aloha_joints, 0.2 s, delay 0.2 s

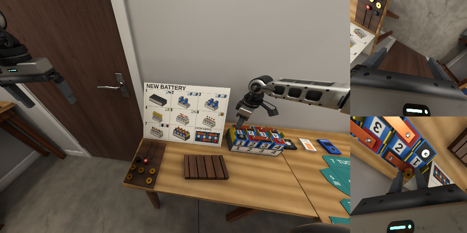R joints 90 64 -104 86 -89 75 165, 462 -397 120, 0 0 -100, -60 80 0, 31. L joints 106 53 -91 82 -82 103 -149, 490 320 322, 0 0 -100, 0 100 0, 110. Torso joints 455. Base. Camera 122 -14 534, 73 -13 -67, -17 -98 0
[1.853, 0.917, -1.589, 1.439, -1.425, 1.796, -2.603, 1.00, 1.563, 1.126, -1.823, 1.510, -1.561, 1.310, 2.884, 0.28, 0.455, 0.000, 0.000, 0.000]

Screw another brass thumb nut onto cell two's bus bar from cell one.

[1.851, 0.917, -1.590, 1.440, -1.426, 1.794, -2.603, 1.00, 1.668, 1.144, -1.823, 1.547, -1.529, 1.407, 2.881, 0.28, 0.456, 0.000, 0.000, 0.000]
